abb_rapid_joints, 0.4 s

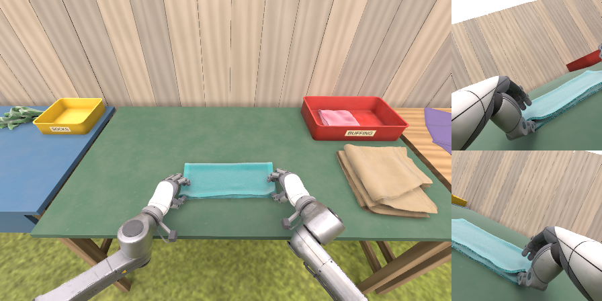R joints 0 24 -29 113 -11 -33 46, 595 -166 40, 52 30 -80, 82 7 56, 35, tips 14 25 134, 25 76 135, 6 76 135, -12 77 132. L joints 7 39 -46 105 -53 -29 101, 583 146 32, 60 -32 -73, -75 8 -65, 33, tips 15 -26 134, 25 -76 136, 7 -75 135, -12 -73 131. Torso joints 743. Base. Head 0 43. Camera 136 0 647, 73 0 -68, 0 -100 0
T_ROB_R: MoveAbsJ [0.1,24.3,-28.8,113.1,-11.0,-32.6,46.4], vmax, fine, tool0;
T_ROB_R: g_MoveTo 35.1;
T_ROB_R: Set_thumb [14.4,24.9,134.0];
T_ROB_R: Set_index [25.1,76.1,135.5];
T_ROB_R: Set_middle [6.3,76.2,135.1];
T_ROB_R: Set_ring [-11.6,76.8,131.8];
T_ROB_L: MoveAbsJ [7.2,39.5,-46.1,104.7,-52.6,-28.9,101.0], vmax, fine, tool0;
T_ROB_L: g_MoveTo 33.2;
T_ROB_L: Set_thumb [14.6,-26.3,134.0];
T_ROB_L: Set_index [25.1,-76.5,135.7];
T_ROB_L: Set_middle [6.7,-75.0,135.3];
T_ROB_L: Set_ring [-11.7,-73.2,131.0];
Set_torso [743.3];
Set_base [0.0,0.0,0.0];
Set_head [0.1,43.0];

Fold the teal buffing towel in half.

T_ROB_R: MoveAbsJ [-1.8,26.1,-29.3,116.1,-10.0,-33.8,46.4], vmax, fine, tool0;
T_ROB_R: g_MoveTo 34.9;
T_ROB_R: Set_thumb [14.7,24.8,133.9];
T_ROB_R: Set_middle [6.4,75.9,134.7];
T_ROB_R: Set_ring [-11.5,76.4,131.8];
T_ROB_L: MoveAbsJ [8.9,42.1,-49.6,108.3,-45.6,-33.3,97.3], vmax, fine, tool0;
T_ROB_L: g_MoveTo 37.1;
T_ROB_L: Set_thumb [13.9,-23.2,134.4];
T_ROB_L: Set_index [24.9,-76.5,135.7];
T_ROB_L: Set_middle [6.6,-77.2,135.5];
T_ROB_L: Set_ring [-11.6,-77.4,131.6];
Set_head [0.2,42.9];
